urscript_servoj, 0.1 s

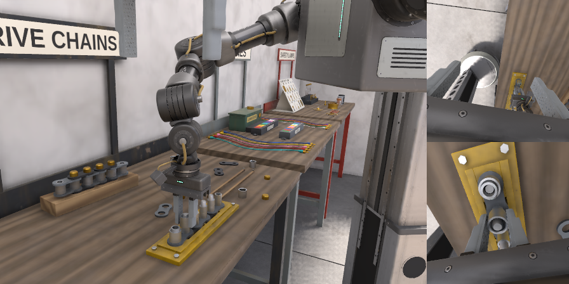R joints 71 -8 -111 71 -67 -12 114, 447 32 55, 0 0 -100, 83 -55 0, 27. L joints 140 44 -136 109 -71 30 -164, 481 380 448, -1 0 -100, 77 -64 0, 110. Torso joints 932. Base. Camera 470 760 440, -11 -96 -25, -99 11 3
servoj([1.2329, -0.1397, -1.9329, 1.2392, -1.1725, -0.2161, 1.9816]) # right
rq_move(193) # right
servoj([2.4377, 0.7600, -2.3800, 1.8983, -1.2462, 0.5172, -2.8683]) # left
rq_move(0) # left
set_torso([0.932])
set_base([0.000, 0.000, 0.0000])

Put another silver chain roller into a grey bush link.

servoj([1.2216, -0.1444, -1.9395, 1.2185, -1.1625, -0.2173, 1.9674]) # right
rq_move(255) # right
set_base([0.000, 0.000, 0.0003])
